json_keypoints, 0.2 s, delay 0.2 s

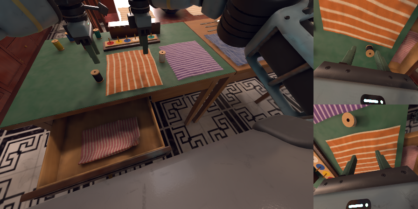R 679 -102 887, 0 1 -100, -100 1 0, 55. L 677 96 884, -1 0 -100, -100 0 1, 55. Base. Camera 229 -22 1132, 52 -16 -84, -30 -96 0
{"right": {"points": [678.2, -103.0, 1007.1, 716.4, -102.0, 887.2, 641.0, -101.6, 886.9]}, "left": {"points": [678.0, 95.2, 1003.9, 639.8, 95.6, 884.1, 715.1, 95.8, 883.7]}, "base": [0.0, 0.0, 0.000]}

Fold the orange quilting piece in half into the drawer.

{"right": {"points": [677.4, -101.7, 1007.6, 715.8, -101.0, 887.8, 640.4, -100.7, 887.4]}, "left": {"points": [677.4, 96.4, 1004.3, 639.3, 96.6, 884.5, 714.6, 96.9, 884.1]}, "base": [11.1, -30.5, 0.000]}
